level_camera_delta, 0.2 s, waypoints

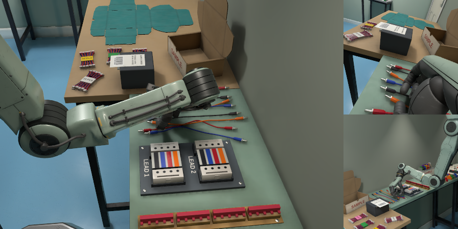R -32 616 722, -37 93 2, 4 0 100, 7, tips 22 38 129, 24 75 130, 8 53 90, -14 48 80. Base. Camera 633, 0 64 77, 100 -1 0

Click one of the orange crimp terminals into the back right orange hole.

R495502501500500500501t500500500i500499500m500500500r500501500 B500500500
